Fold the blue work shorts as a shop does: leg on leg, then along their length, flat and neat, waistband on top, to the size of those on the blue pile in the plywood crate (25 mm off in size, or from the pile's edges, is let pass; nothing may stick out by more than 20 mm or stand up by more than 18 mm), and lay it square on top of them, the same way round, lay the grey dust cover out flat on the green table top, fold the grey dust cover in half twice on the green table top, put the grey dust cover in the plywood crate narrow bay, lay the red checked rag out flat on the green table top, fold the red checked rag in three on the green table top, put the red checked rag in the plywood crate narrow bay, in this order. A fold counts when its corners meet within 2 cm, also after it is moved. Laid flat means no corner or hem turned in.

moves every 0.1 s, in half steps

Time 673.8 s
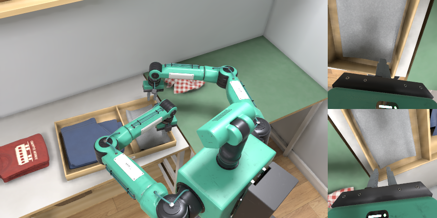C549 R491819542490599496401489486024e589765533 L507832488495600498593505535000e446768423

R522468495500538494500 L498526494
R522470495500538494503 L501522497502500495500
R526472494500536494500 L501518497
R529472492501536493503 L499518498
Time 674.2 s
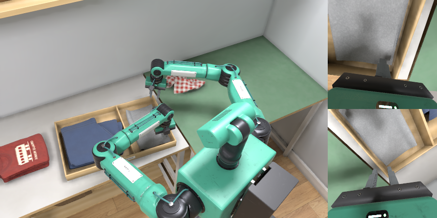C549 R495813542493600498401493510030e592762533 L507836488500600500594500535000e444772420

R535472490501536493500 L499516498
R537474491500534494500 L501514497
R536478492500532496500 L501510497
R533480491500528496503 L501506497
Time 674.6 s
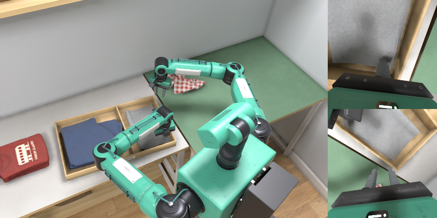C549 R503808540498600500407498538033e597760534 L507840488500600500594500535000e444774420

R525484492500522496500e512484502 L498502496
R517490493500516496500e507488501 Le501496502
R508494494 L499500498
hold
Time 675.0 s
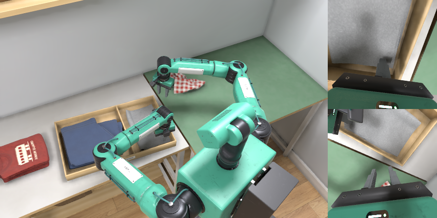C549 R507806539500600500413500549036e600758534 L506841487500600500594500535000e444774420

R501498497
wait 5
L502498499
hold
hold
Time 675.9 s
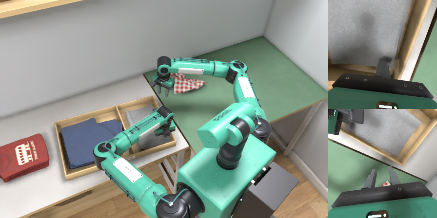C549 R507806539500600500413500548036e600758534 L507841488500600500594500535000e445774420

hold
L498500496
L498502496
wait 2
L504500498
